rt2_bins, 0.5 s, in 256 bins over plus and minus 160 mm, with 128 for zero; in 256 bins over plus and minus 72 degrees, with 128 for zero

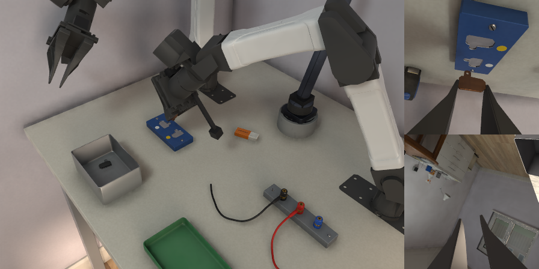R 492 -289 203, 65 64 -40, -73 39 -57, 20. L 273 -175 68, 3 -67 -74, 100 0 3, 29. Camera 676 431 643, -47 -58 -66, -77 63 0

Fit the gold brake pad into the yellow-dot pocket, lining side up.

0 128 128 128 128 128 128 187 126 136 114 132 131 127 161
